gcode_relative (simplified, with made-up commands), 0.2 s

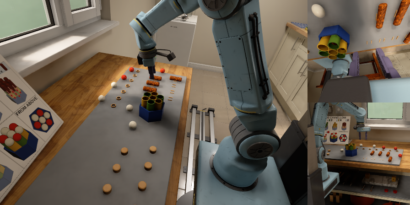R 431 -202 150, -21 -8 -97, 10 -99 6, 38. Base. Camera 291 450 495, 15 -80 -59, -97 -24 8

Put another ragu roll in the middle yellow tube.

G91 G1 X0.0 Y-20.0 Z-15.2 A0.9 B-8.1 C-1.3 S37.9
